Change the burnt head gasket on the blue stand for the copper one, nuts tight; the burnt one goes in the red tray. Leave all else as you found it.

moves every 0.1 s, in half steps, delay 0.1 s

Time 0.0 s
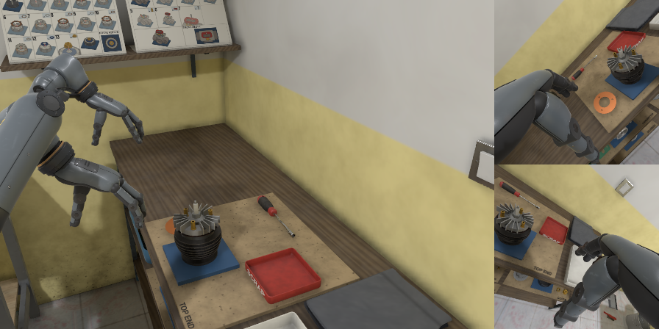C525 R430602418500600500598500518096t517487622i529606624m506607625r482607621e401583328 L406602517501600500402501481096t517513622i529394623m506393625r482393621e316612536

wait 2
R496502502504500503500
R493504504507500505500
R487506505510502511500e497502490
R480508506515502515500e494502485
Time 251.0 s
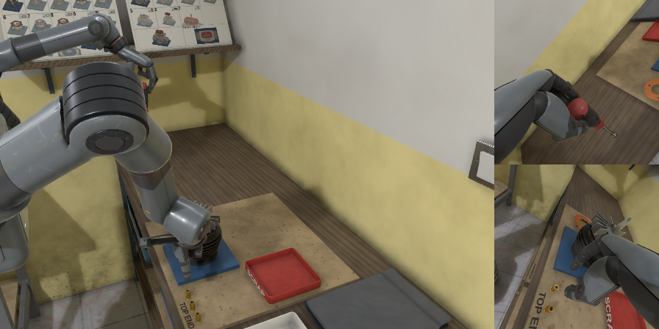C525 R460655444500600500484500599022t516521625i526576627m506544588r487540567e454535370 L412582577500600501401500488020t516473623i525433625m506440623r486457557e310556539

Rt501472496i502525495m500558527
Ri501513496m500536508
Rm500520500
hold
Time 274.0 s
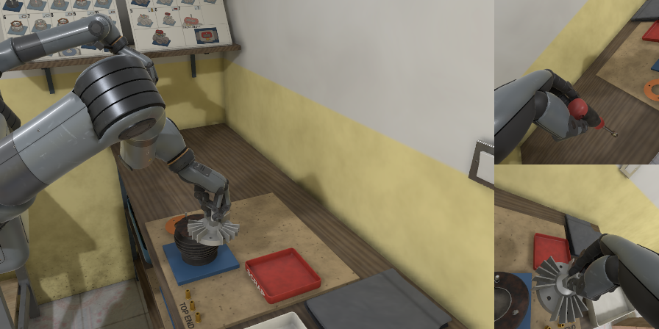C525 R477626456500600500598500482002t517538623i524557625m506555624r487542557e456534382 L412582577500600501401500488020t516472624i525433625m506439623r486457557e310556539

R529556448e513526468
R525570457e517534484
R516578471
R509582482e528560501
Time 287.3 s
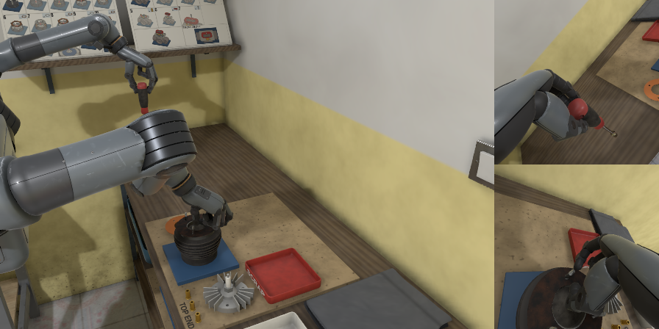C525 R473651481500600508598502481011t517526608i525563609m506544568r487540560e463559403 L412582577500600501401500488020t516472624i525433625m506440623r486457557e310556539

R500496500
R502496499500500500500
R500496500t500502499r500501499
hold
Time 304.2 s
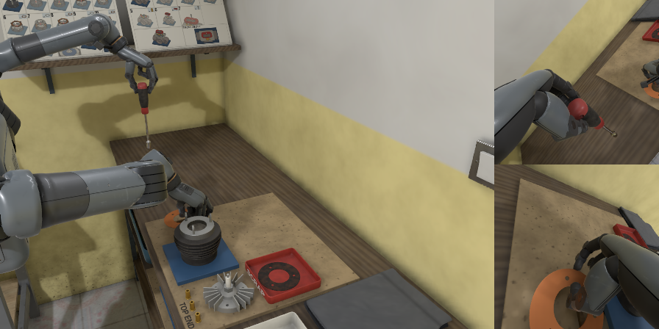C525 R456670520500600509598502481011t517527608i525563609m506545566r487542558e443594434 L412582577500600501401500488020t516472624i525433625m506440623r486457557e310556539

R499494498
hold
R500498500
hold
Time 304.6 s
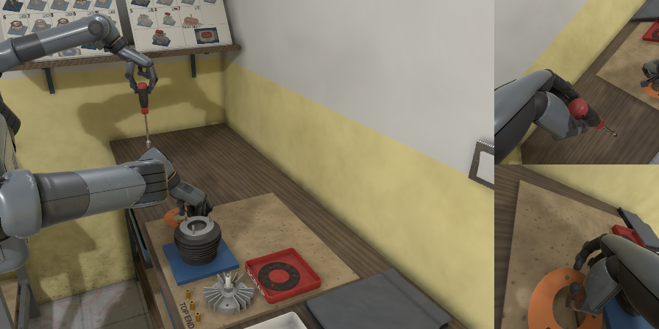C525 R456669520500600509598502481011t518527608i525563609m506545566r487542558e444593434 L412582577500600501401500488020t516472624i525433625m506440623r486457557e310556539

hold
R499460498e510474502
R499422498
R500404500
R499406498
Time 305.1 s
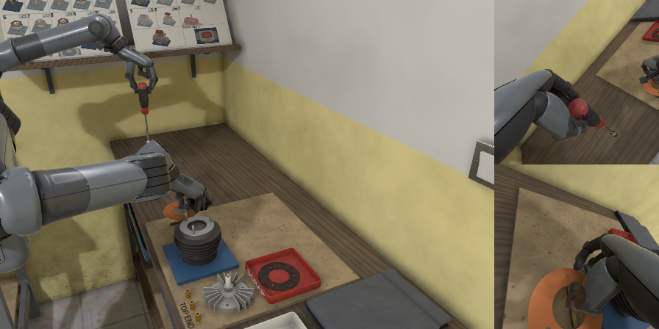C525 R456661520500600509598502481011t518527608i525563609m506545566r487542558e446588433 L412582577500600500401500488020t516472624i525433625m506440623r486457557e310556539

R502412495
R508424485e520460483
R520452460e534464462
R531480434
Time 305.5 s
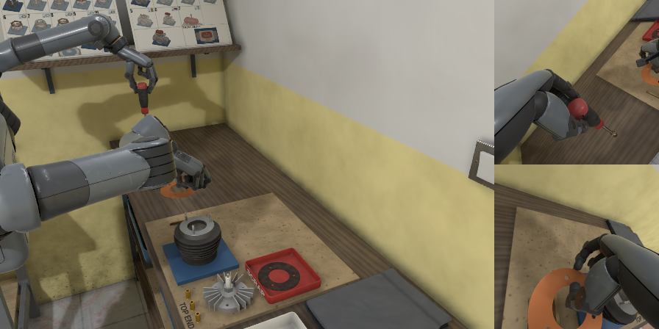C525 R456642519500600509598502481011t518527608i525563609m506545566r487542558e450580430 L412582577500600500401500488020t516472624i525433625m506440623r486457557e310555539

R537496420
R539500416
R538502414501500502500e540492418 Le502500499
R538502417e537488415
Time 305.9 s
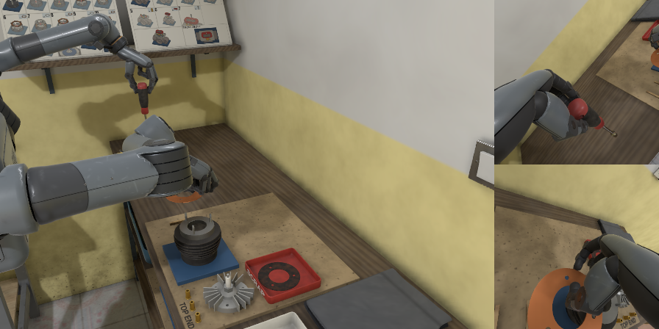C525 R463640503500600509598502481011t518527608i525563609m506545566r487542558e460577415 L412582577500600501401500489020t516472624i525433625m506440623r486457557e310555539

R538502417
R535504421
R525512444
R513520473
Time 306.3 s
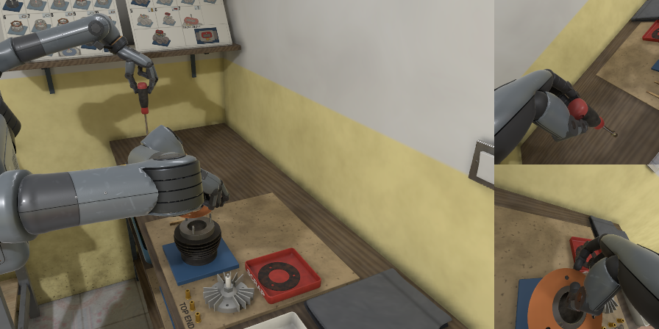C525 R471640485499599510598503481011t518527608i525563609m506545566r487542558e466575397 L412582577500600501401500488020t516472624i525433625m506440623r486457557e310555539

R504516491
hold
hold
R500498500501502502500
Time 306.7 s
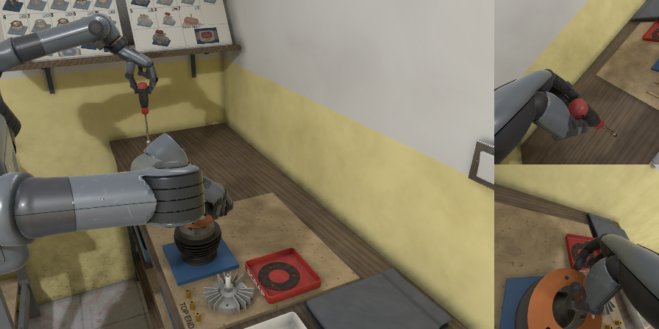C525 R473644481499600510598503481011t518527608i525563609m506545566r487542558e467577393 L412582577500600501401500488020t516472624i525433625m506440623r486457557e310555539

hold
R499500498500500500500
hold
R498504501
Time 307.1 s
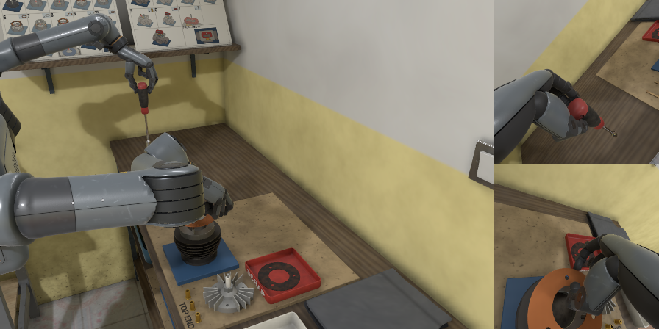C525 R473643481498599510598504480011t518527608i525563609m506545566r487542558e467577393 L412582577500600501401500488020t516472624i525433625m506440623r486457557e310555539

R500508500500498500500
R500510500
R500508500
R500510500
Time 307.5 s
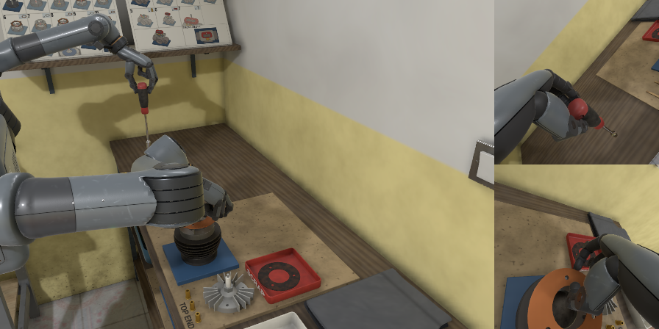C525 R473645481499600510598503481011t518527608i525563609m506545566r487542558e467578393 L412582577500600501401500488020t516472624i525433625m506440623r486457557e310555539

R500510500
hold
hold
hold
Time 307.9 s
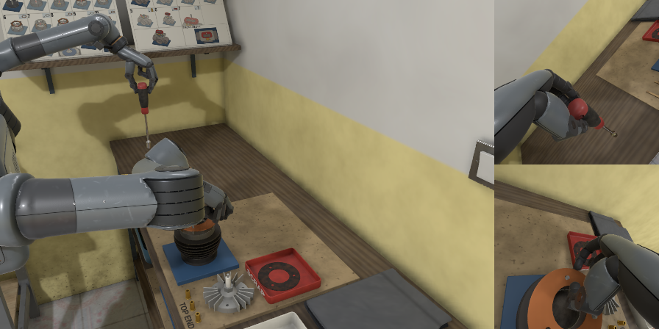C525 R473647481498600510598503481011t518527608i525563609m506545566r487542558e467578394 L412582577500600501401500488020t516472624i525433625m506440623r486457557e310555539

R499508498t500503498e500496504
R499516498i500497499
R500518500t500501500i500499500
R500516500t500499500i500501500
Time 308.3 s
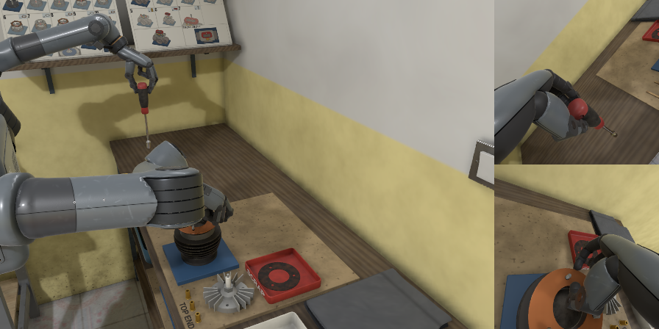C525 R473649481499600510598503481011t518527608i525563609m506545566r487542558e467578394 L412582577500600501401500488020t516472624i525433625m506440623r486457557e310555539

Rt500498500
R499502498t500498500i500503500
Rt500497500i500503500
Rt501494500i501507500m500500501r500500501
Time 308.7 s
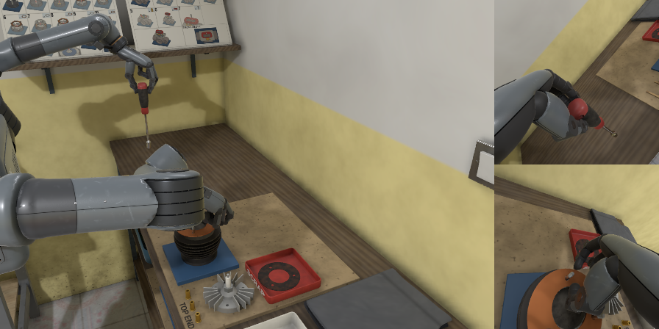C525 R473651481499600510598503481014t517525608i526565609m506545566r487542558e467580394 L412582577500600501401500488020t516472624i525433625m506440623r486457557e310555539

Rt500495500m500499505r500499504
Rt500498500m500500506r500499505
Ri500502500m500500506r500499505
Rm500500504r500499504
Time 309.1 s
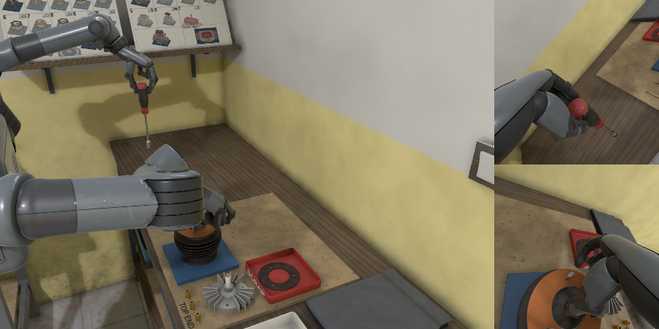C525 R473651481498600510598503481021t518520608i526571609m506544571r487541563e467580394 L412582577500600501401500488020t516472624i525433625m506440623r486457557e310555539

Rm500499503r500500503
Rt500500499r500500502
Rm500500501
R502498499
R502494499
R500482500
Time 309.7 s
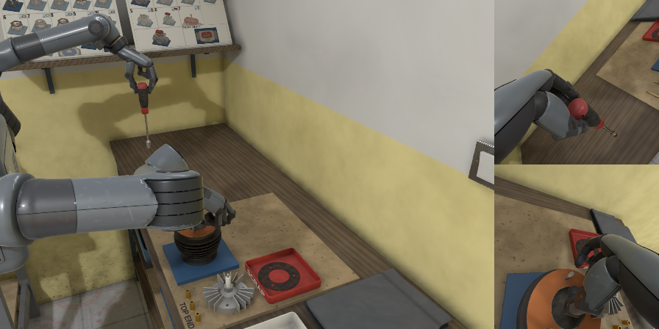C525 R473651481498600510598503481021t518520607i526572609m506544575r487540567e467579394 L412582577500600501401500488020t516472624i525433625m506440623r486457557e310555539

R497468499
R491460500497500499500
R483456502495500498500
R471456504493500499500
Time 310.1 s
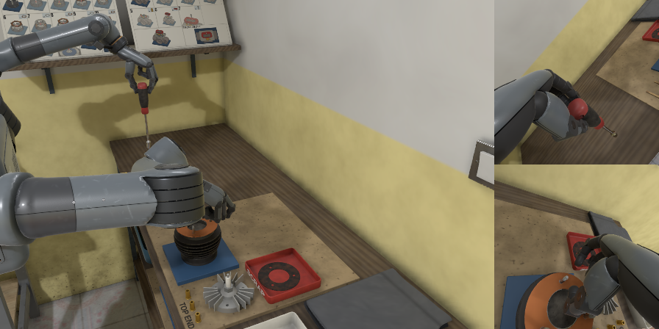C525 R472645481499600509598503481021t518520607i526572609m506544575r487540567e467577394 L412582577500600501401500488020t516472624i525433625m506440623r486457557e310555539

R462454504490500498500
R457454504490500498500e493470529
R459458504490498498500e488460533
R474474502493498499500e492470523
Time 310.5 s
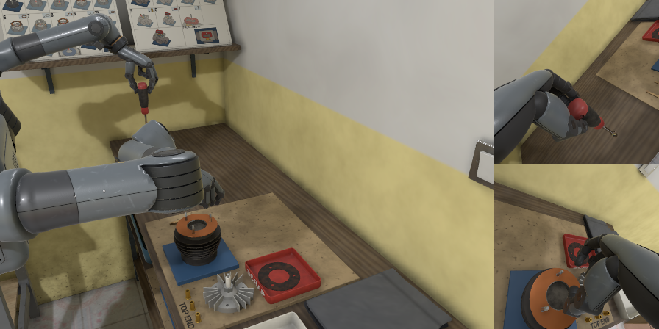C525 R465635482500600503598501481021t518520607i526572609m506544575r487540567e466572399 L412582577500600501401500488020t516472624i525433625m506440623r486457557e310555539

hold
hold
hold
hold
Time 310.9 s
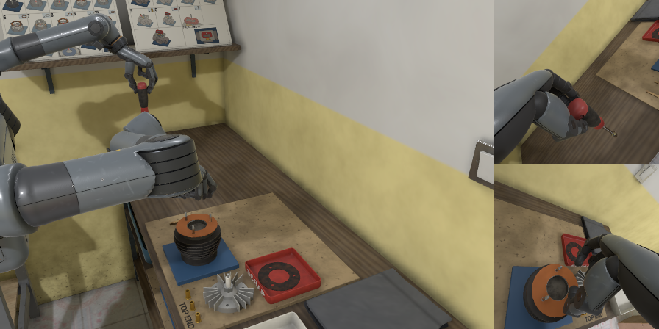C525 R462632482500600500598500482021t518520607i526572609m506544575r487540567e465568401 L412582577500600501401500488020t516472624i525433625m506440623r486457557e310555539

hold
Rt499500501i500501502m500500501
Rt499495508i500508510m500501512
Rt499484515i501520515m500515534
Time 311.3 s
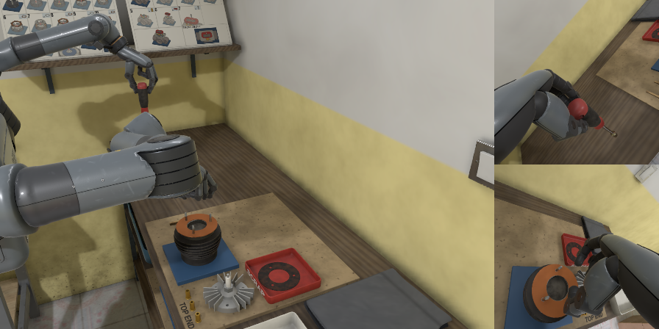C525 R462632482500600500598500482022t517520608i526573611m506544576r487540567e465568401 L412582577500600501401500488020t516472624i525433625m506440623r486457557e310555539

Rt500472513i502526511m500538545
Rt500474506i502520504m500557534
Rt501484500m500542516
Rt500493499i501506499m500526502
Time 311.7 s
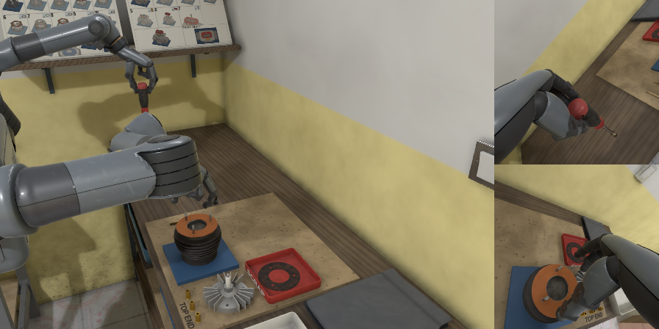C525 R462632482500600500598500482088t517491623i529602625m506589625r487540567e465568401 L412582577500600501401500488020t516472624i525433625m506440623r486457557e310555539

Rm500512499
hold
hold
hold
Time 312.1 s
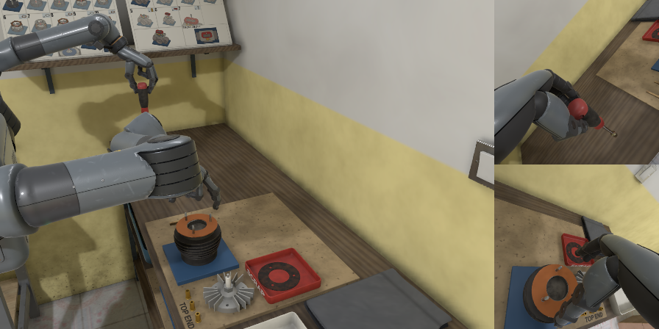C525 R462632482500600500598500482096t517487622i529605624m506607625r487540567e465568401 L412582577500600501401500488020t516472624i525433625m506440623r486457557e310555539

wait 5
R522498461t500505501i500499500m500499500
R545498422t500512502i499493501m500493500
R555500403t500517501i499489500m500488500e511486397
R553504404t500514500i499491499m500488500
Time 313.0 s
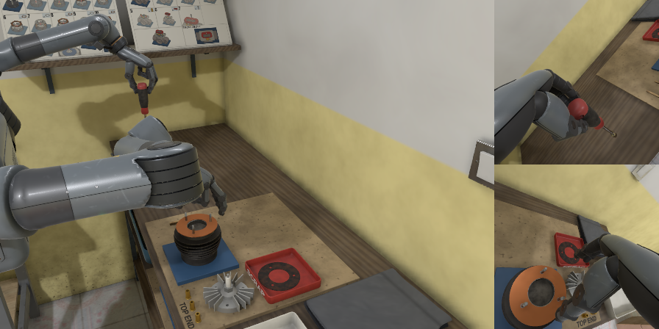C525 R468632472500600500598500482088t517496624i528597626m506603625r487540567e467568392 L412582577500600500401500488020t516472624i525433625m506440623r486457557e310555539

R548518416t500511500m500488500
R543540428t500511500i499494499m500488500
R535564438t500514500i499489500m500488500
R532580445t500514500i499488500m500488500e495526455
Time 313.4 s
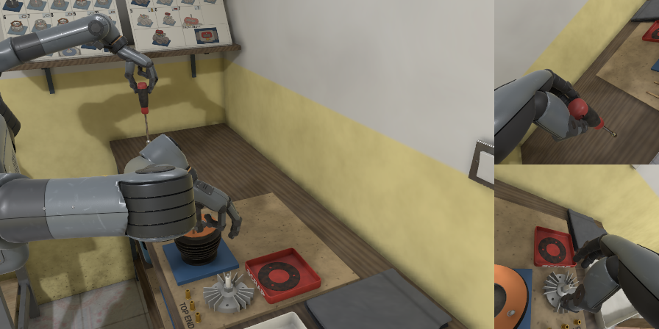C525 R478638454500600500598500482059t517512624i527588625m506587625r487540567e467568372 L412582577500600501401500489020t516472624i525433625m506440623r486457557e310555539

R528582451500502500500i499488500m500488500e495526469
R524574460t500501500i499489500m500489500e497528472
R514546475t500501500i500495500m500495500e497518486
Rt500498500i500499500m500499500e500506496 Le501504502
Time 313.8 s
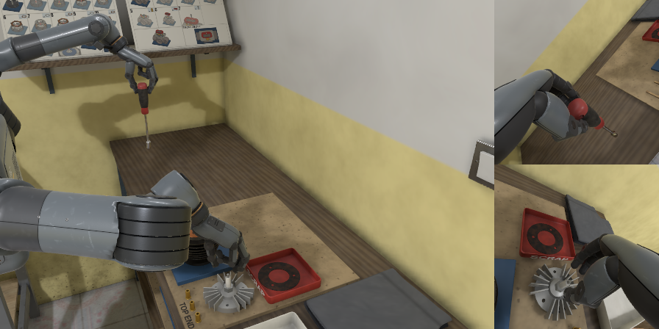C525 R483654444499600500598501481034t517522624i526572625m506572625r487540567e465574364 L412582577500600501401500488020t516472624i525433625m506440623r486457557e310555539

R498500501t500504499i500499499m500498499r500500499
Rt500501500i500498500m500498500r500500501 Lm499501500
Rt500502500r500500499
R502502499t500505499i500497500m500497499r500500498
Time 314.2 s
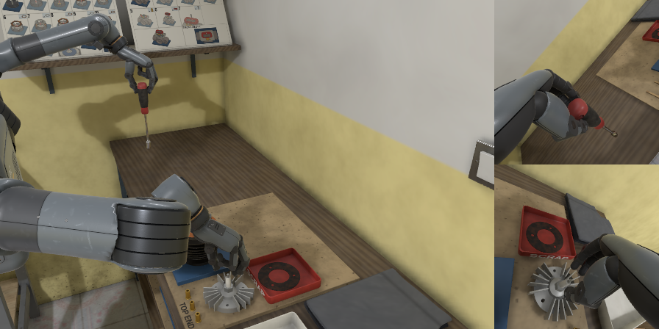C525 R483655444500600500598500481031t517523623i526571624m506570624r487540567e465575363 L412582577500600500401500488020t516472624i525433625m506440623r486457557e310556539

R500516500500494500500t500501500i500499500m500499500r500500501
R498532501500488500500t500499500r500500501
R498540501m500501501
R500538500t500501500i500498500m500498500
